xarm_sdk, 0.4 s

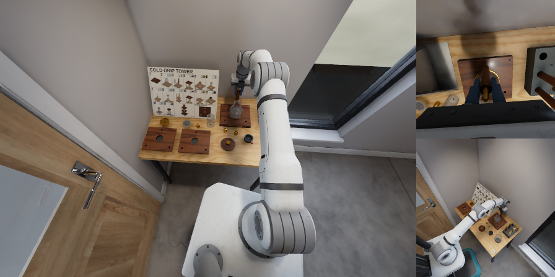R 758 195 152, 0 0 -100, 20 -98 0, 21. Camera -11 169 844, 50 14 -86, 27 -96 0
arm.set_servo_cartesian([758.2, 195.0, 151.6, -179.9, 0.0, 11.3])
arm.set_gripper_position(164)

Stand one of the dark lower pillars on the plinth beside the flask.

arm.set_servo_cartesian([757.9, 194.7, 145.3, -180.0, 0.0, 11.3])
arm.set_gripper_position(126)
